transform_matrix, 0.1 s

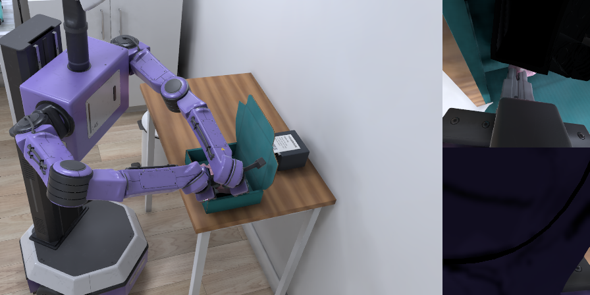R 532 -47 55, 16 62 -77, 57 -69 -44, 6. L 612 20 55, 15 61 -78, -58 69 44, 3. Base. Camera 770 -1023 1151, -17 72 -67, 93 34 13
right matrix: 0.804 0.573 0.160 0.532 0.371 -0.692 0.619 -0.047 0.465 -0.439 -0.769 0.055; gripper: 0.006
left matrix: -0.804 -0.577 0.145 0.612 -0.385 0.690 0.613 0.020 -0.454 0.436 -0.777 0.055; gripper: 0.003
base: 0.000 0.000 0.000

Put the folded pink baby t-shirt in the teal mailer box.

right matrix: 0.804 0.573 0.160 0.531 0.370 -0.692 0.620 -0.047 0.466 -0.439 -0.768 0.055; gripper: 0.022
left matrix: -0.804 -0.577 0.145 0.612 -0.385 0.690 0.613 0.020 -0.454 0.437 -0.777 0.055; gripper: 0.020
base: 0.000 0.000 -0.001
